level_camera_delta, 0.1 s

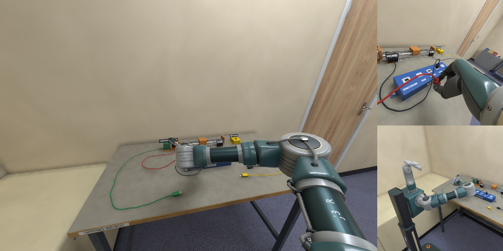R 55 404 518, 2 90 44, 71 -32 63, 2, tips 18 34 124, 16 57 125, 7 45 63, -10 42 56, -22 42 51. Base. Head -17 23. Camera 522, 0 39 92, 100 0 0

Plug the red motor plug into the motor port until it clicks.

R534497515513520520498t503532485i506468483m500500500r500500500l500500500 B500500500 E500499
